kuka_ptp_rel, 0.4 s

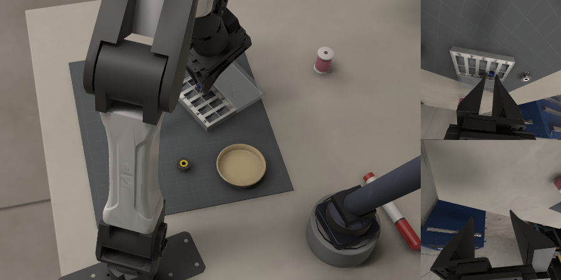R joints -2 -15 118 50 83 -26, 338 -310 121, 44 10 -89, -41 91 -10, 75. L joints 39 10 115 38 79 -37, 319 84 25, 9 -33 -94, 97 23 2, 19. Camera -326 396 919, 50 -26 -83, -40 -91 4

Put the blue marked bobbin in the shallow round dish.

L: PTP_REL {A1 0.00, A2 -0.03, A3 0.06, A4 0.15, A5 -0.49, A6 0.13}
L: GRIP(13.2)
